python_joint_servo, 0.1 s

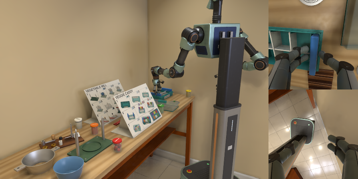R joints -47 17 135 16 -83 91, 186 -251 980, 4 9 -99, 18 -98 -8, 71, tips 0 -45 145, 12 44 146, -12 44 147. L joints 20 2 71 9 -87 -64, 541 222 942, 7 -13 -99, -44 89 -15, 24, tips 0 22 145, 12 -19 147, -12 -19 147. Torso joints 942. Base. Camera -1180 1320 1520, 87 -43 -26, -45 -89 -3
right.servo_j([-0.817, 0.298, 2.353, 0.286, -1.452, 1.589])
right.gripper.move(0.071)
right.move_thumb(0.000, -0.045, 0.145)
right.move_index(0.012, 0.044, 0.146)
right.move_middle(-0.012, 0.044, 0.147)
left.servo_j([0.346, 0.031, 1.238, 0.159, -1.514, -1.125])
left.gripper.move(0.024)
left.move_thumb(0.000, 0.022, 0.145)
left.move_index(0.012, -0.019, 0.147)
left.move_middle(-0.012, -0.019, 0.147)
torso.move(0.942)
base.move(0.000, 0.000, 0.000)

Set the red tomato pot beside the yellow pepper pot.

right.servo_j([-0.815, 0.293, 2.339, 0.279, -1.448, 1.543])
left.servo_j([0.346, 0.046, 1.366, 0.173, -1.634, -1.108])
left.gripper.move(0.063)
left.move_thumb(0.000, 0.045, 0.145)
left.move_index(0.012, -0.042, 0.147)
left.move_middle(-0.012, -0.042, 0.147)
